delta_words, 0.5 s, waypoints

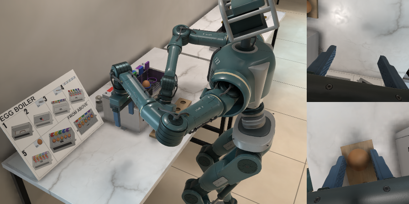R 20 956 1123, -19 92 -34, -87 0 49, 47. L -117 784 979, 0 100 0, -51 0 -86, 80. Base. Camera 1005, 0 59 81, 100 1 0

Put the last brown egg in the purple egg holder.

R close 10 B500500500
